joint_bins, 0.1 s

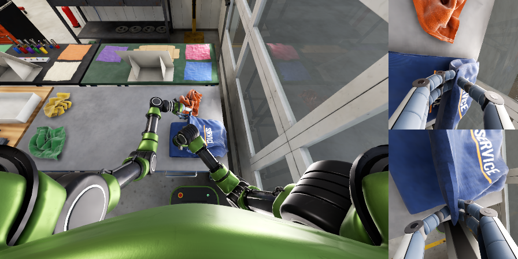R joints -41 0 109 13 -85 137, 391 41 951, 9 -24 -97, -13 -97 23, 4, tips 0 -12 144, 12 10 147, -12 8 147. L joints 0 20 69 73 -81 91, 615 40 951, 9 -54 -84, 12 -83 55, 2, tips 0 13 143, 12 -4 145, -12 -7 145. Torso joints 742. Base. Head 0 62. Camera 98 0 1728, 47 0 -88, 0 -100 0

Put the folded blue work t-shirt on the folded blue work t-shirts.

125 132 120 125 129 131 0 128 128 128 128 128 128 128 128 128 131 130 122 129 125 123 0 128 128 128 128 128 128 128 128 128 128 128 128 128 128 128
